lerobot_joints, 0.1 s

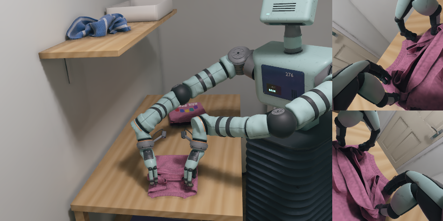R joints 65 38 -46 57 105 -74 -19, 631 -175 34, -7 -6 -100, 50 86 -9, 34, tips 12 16 104, 18 63 105, 4 62 105. L joints 86 10 -81 70 80 -105 143, 534 -71 33, -7 -6 -100, -89 -45 9, 33, tips 13 -18 104, 18 -63 105, 3 -63 105. Torso joints 217. Base. Camera 1204 728 739, -54 -75 -38, -79 61 -8
{"right_j1.pos": 65.2, "right_j2.pos": 38.1, "right_j3.pos": -46.4, "right_j4.pos": 57.4, "right_j5.pos": 104.8, "right_j6.pos": -73.8, "right_j7.pos": -18.6, "right_grip.pos": 42, "right_thumb_x.pos": 12.5, "right_thumb_y.pos": 15.8, "right_thumb_z.pos": 104.3, "right_index_x.pos": 17.5, "right_index_y.pos": 62.5, "right_index_z.pos": 105.1, "right_middle_x.pos": 3.6, "right_middle_y.pos": 61.9, "right_middle_z.pos": 105.0, "left_j1.pos": 85.9, "left_j2.pos": 9.8, "left_j3.pos": -81.4, "left_j4.pos": 69.9, "left_j5.pos": 79.8, "left_j6.pos": -104.8, "left_j7.pos": 142.6, "left_grip.pos": 40, "left_thumb_x.pos": 12.6, "left_thumb_y.pos": -17.5, "left_thumb_z.pos": 104.4, "left_index_x.pos": 17.7, "left_index_y.pos": -63.0, "left_index_z.pos": 105.3, "left_middle_x.pos": 3.3, "left_middle_y.pos": -62.6, "left_middle_z.pos": 105.3, "t1.pos": 217.2, "forward.pos": 0.0, "left.pos": 0.0, "turn_left.pos": 0.0}

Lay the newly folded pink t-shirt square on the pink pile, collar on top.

{"right_j1.pos": 63.6, "right_j2.pos": 38.5, "right_j3.pos": -45.2, "right_j4.pos": 59.0, "right_j5.pos": 103.8, "right_j6.pos": -70.7, "right_j7.pos": -20.1, "right_grip.pos": 45, "right_thumb_x.pos": 12.7, "right_thumb_y.pos": 15.0, "right_thumb_z.pos": 104.1, "right_index_x.pos": 17.4, "right_index_y.pos": 63.6, "right_index_z.pos": 105.0, "right_middle_x.pos": 3.8, "right_middle_y.pos": 64.1, "right_middle_z.pos": 104.9, "left_j1.pos": 86.3, "left_j2.pos": 8.8, "left_j3.pos": -82.7, "left_j4.pos": 69.0, "left_j5.pos": 79.1, "left_j6.pos": -106.7, "left_j7.pos": 144.8, "left_grip.pos": 44, "left_thumb_x.pos": 12.4, "left_thumb_y.pos": -15.4, "left_thumb_z.pos": 104.6, "left_index_x.pos": 17.8, "left_index_y.pos": -62.8, "left_index_z.pos": 104.9, "left_middle_x.pos": 3.3, "left_middle_y.pos": -63.2, "left_middle_z.pos": 105.3, "t1.pos": 217.2, "forward.pos": -0.1, "left.pos": 0.0, "turn_left.pos": 0.0}
